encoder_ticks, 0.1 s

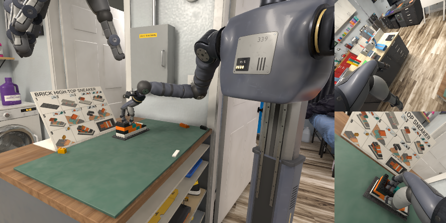R joints -39 39 40 116 20 -76 55, 280 -602 94, -2 -2 -100, 44 -90 0, 16, tips 15 31 124, 24 62 125, 8 62 125, -10 43 56, -22 41 51. L joints 88 21 -65 91 54 -98 60, 606 53 398, 0 0 -100, -100 0 0, 96, tips 15 12 123, 21 -106 124, 4 -106 125, -13 -107 122, -28 -104 102. Torso joints 828. Base. Camera 651 352 371, -54 -82 -21, -84 54 2
1603,2487,2507,3371,2281,1184,2675,16,15,31,124,24,62,125,8,62,125,-10,43,56,-22,41,51,3052,2288,1305,3087,2664,936,2728,96,15,12,123,21,-106,124,4,-106,125,-13,-107,122,-28,-104,102,828,0,0,2048

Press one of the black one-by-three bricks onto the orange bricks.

1597,2489,2531,3389,2296,1168,2669,18,15,31,124,24,63,125,8,63,125,-10,43,57,-21,41,51,3052,2289,1305,3089,2664,936,2729,96,15,12,123,21,-106,124,4,-106,125,-13,-107,122,-28,-104,102,828,0,0,2048
